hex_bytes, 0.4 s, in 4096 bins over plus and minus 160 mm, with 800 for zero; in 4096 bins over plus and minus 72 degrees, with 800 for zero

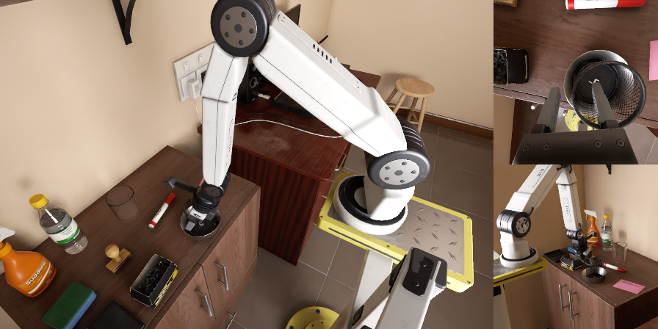R -150 609 420, -43 90 10, 22 0 97, 42. Camera 701, 0 69 72, 100 0 0

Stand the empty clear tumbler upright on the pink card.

A4B7FB55C8048027EB63A
